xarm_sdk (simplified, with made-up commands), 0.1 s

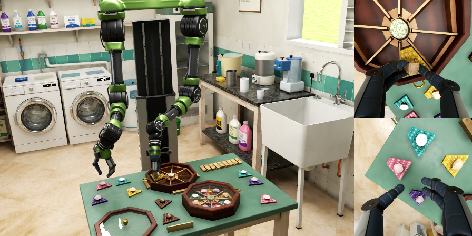R 431 -330 921, 0 0 -100, 54 84 0, 35, tips 0 -27 145, 12 25 147, -12 25 147. L 424 -74 881, 0 0 -100, 98 -22 0, 22, tips 0 19 145, 12 -20 146, -12 -19 146. Base. Camera 2063 -218 1747, -93 15 -33, 17 98 -4
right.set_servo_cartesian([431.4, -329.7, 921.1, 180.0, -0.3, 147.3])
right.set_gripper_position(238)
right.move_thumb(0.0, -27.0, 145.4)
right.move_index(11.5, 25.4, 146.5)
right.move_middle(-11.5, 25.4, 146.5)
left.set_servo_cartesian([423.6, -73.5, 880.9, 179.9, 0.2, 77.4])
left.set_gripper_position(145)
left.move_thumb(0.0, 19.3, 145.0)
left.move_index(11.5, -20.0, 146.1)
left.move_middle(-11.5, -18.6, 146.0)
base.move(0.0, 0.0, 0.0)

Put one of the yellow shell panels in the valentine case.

right.set_servo_cartesian([431.5, -329.8, 921.0, 180.0, -0.3, 147.3])
right.set_gripper_position(242)
right.move_thumb(0.0, -26.9, 145.1)
right.move_index(11.5, 25.8, 146.6)
right.move_middle(-11.5, 25.8, 146.6)
left.set_servo_cartesian([422.9, -72.6, 878.2, 179.9, 0.2, 77.9])
left.set_gripper_position(44)
left.move_thumb(0.0, 14.7, 143.7)
left.move_index(11.5, -15.7, 144.7)
left.move_middle(-11.5, -15.3, 144.8)
